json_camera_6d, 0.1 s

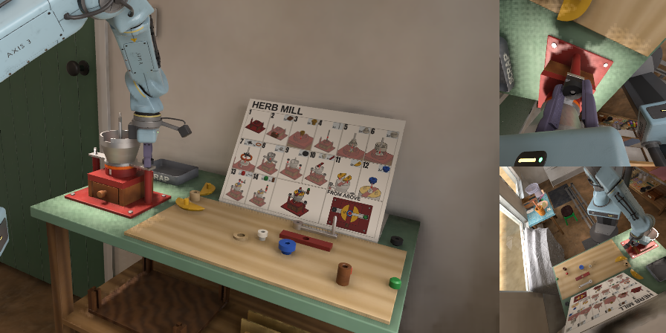R -251 -12 995, -7 95 30, 14 30 -94, 27. Base. Camera 429, 7 -95 -30
{"arm": {"position": [-0.251, -0.012, 0.995], "rotation": [0.987, 0.024, 0.158, 0.143, 0.304, -0.942], "gripper": 0.027}, "base": [0.000, 0.000, 0.000]}

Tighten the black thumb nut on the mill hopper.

{"arm": {"position": [-0.256, -0.013, 0.996], "rotation": [0.960, 0.148, -0.238, -0.271, 0.266, -0.925], "gripper": 0.000}, "base": [0.000, 0.000, 0.000]}
